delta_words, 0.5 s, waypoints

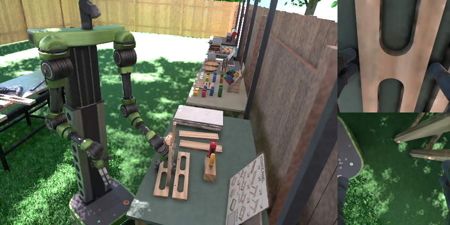R -343 1038 1067, 31 94 -16, 48 -29 -83, 126, tips 0 -75 146, 12 74 147, -12 74 147. L 37 1069 1198, 0 100 0, 99 0 -11, 104, tips 0 61 146, 12 -60 147, -12 -60 147. Base. Camera 1867, 3 46 89, 100 -6 0

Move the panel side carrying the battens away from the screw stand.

R right 0 tipaway 0 L left 1 down 3 tipaway 0 close 1t500499500i500502500m500502500 B500500500
